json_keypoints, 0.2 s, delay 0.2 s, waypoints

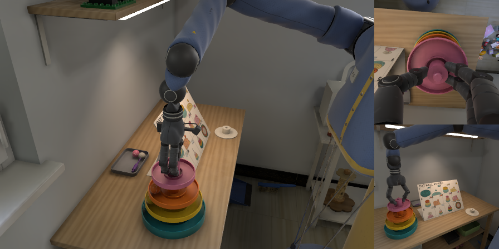R 722 186 221, -1 -1 -100, 10 99 -1, 31, tips 0 -27 176, 15 26 178, -15 27 178. Camera 584 960 827, 11 -86 -50, -99 -14 2
{"arm": {"points": [723.2, 186.6, 341.1, 719.5, 160.2, 221.3, 724.6, 211.4, 220.9], "thumb": [0.0, -27.4, 176.0], "index": [15.2, 26.3, 177.8], "middle": [-15.2, 26.8, 177.6]}}

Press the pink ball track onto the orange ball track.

{"arm": {"points": [721.2, 186.5, 310.6, 719.8, 167.3, 190.7, 723.5, 204.0, 190.4], "thumb": [0.0, -8.3, 169.0], "index": [15.2, 9.3, 172.7], "middle": [-15.2, 10.9, 172.7]}}
